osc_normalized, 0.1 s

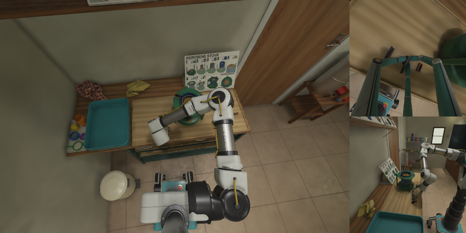R 475 78 35, 49 5 -87, 11 -99 0, 13, tips 0 -12 200, 11 7 199, -11 7 199. Base. Camera 79 -6 1044, 44 -1 -90, -3 -100 0

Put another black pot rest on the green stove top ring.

[0.000, 0.000, 0.000, 0.000, 0.000, 0.000, 0.95, 0.000, 0.015, -0.001, -0.007, -0.003, 0.000, 0.007, -0.003, 0.000, 0.000, 0.000, 0.000]
